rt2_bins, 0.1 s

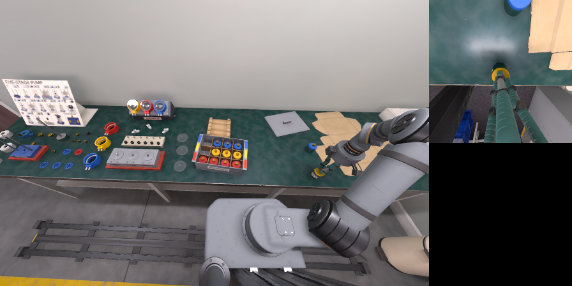R 333 -398 72, -1 1 -100, 70 -72 -1, 15. Base. Head 0 54. Camera 13 169 765, 58 0 -81, 0 -100 0

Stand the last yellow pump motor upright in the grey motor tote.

0 128 128 131 128 128 128 255 128 128 128 128 128
